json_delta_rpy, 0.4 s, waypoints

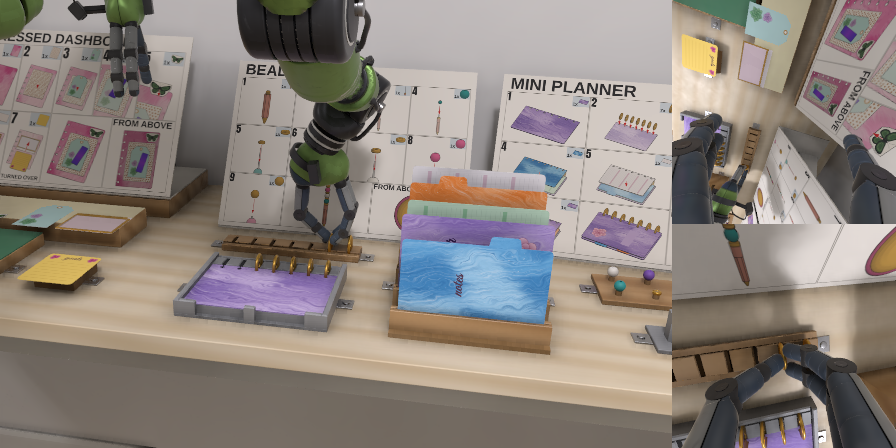R 620 -124 38, 11 -14 -98, 13 -98 16, 0, tips 0 -8 144, 12 7 146, -12 8 146. L 636 217 247, 0 -9 -100, 93 36 -3, 126, tips 0 75 145, 12 -74 147, -12 -74 147. Base. Camera -339 -434 434, 89 28 -35, 31 -95 3

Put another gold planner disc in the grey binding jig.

{"right": {"position": {"x": -6.2, "y": 5.1, "z": 19.9}, "thumb": {"thumb_x": 0.0, "thumb_y": 25.3, "thumb_z": -16.5}, "index": {"index_x": 0.0, "index_y": -22.5, "index_z": -13.1}, "middle": {"middle_x": 0.0, "middle_y": -22.2, "middle_z": -12.2}}, "left": {"position": {"x": -0.3, "y": 0.0, "z": 0.2}}, "base": {"forward": -0.1, "left": 0.0, "turn_left": 0.0}}
